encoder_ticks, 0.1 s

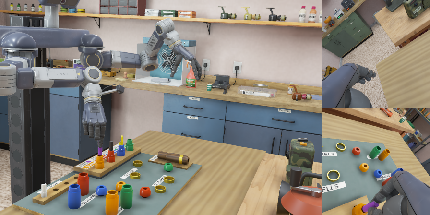R joints 48 87 -93 109 51 -96 106, 489 -233 122, 1 4 -100, 71 -70 -2, 0, tips 15 36 124, 16 53 126, 6 45 63, -10 43 56, -22 42 51. L joints 48 92 -55 87 63 -98 39, 559 275 316, -1 0 -100, -99 -17 1, 96, tips 15 12 123, 21 -106 124, 4 -106 125, -13 -107 122, -28 -104 102. Torso joints 531. Base. Camera 1200 -1142 511, -46 86 -22, 88 48 6
2589,3043,992,3291,2633,950,3249,0,15,36,124,16,53,126,6,45,63,-10,43,56,-22,42,51,2595,3098,1424,3041,2768,928,2496,96,15,12,123,21,-106,124,4,-106,125,-13,-107,122,-28,-104,102,531,0,0,2048

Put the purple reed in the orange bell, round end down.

2588,3036,982,3290,2620,954,3255,1,18,51,119,19,38,120,6,45,63,-10,43,56,-21,41,52,2595,3098,1424,3041,2768,928,2496,96,15,12,123,21,-106,124,4,-106,125,-13,-107,122,-28,-104,102,531,0,0,2048
